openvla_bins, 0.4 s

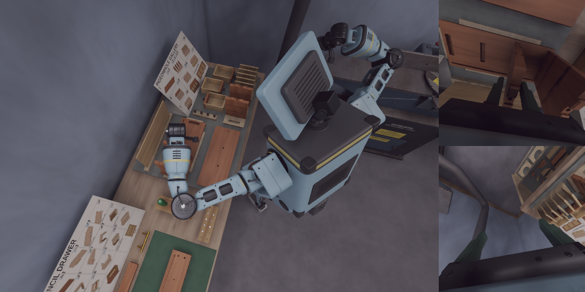R 475 -482 1120, -21 2 98, -84 51 -19, 110. L -214 4 1084, -17 32 93, -28 89 -36, 34. Base. Camera 1182, -3 -38 -92

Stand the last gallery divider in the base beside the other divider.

128 128 128 128 128 128 255 145 95 95 128 128 128 78 128 128 128
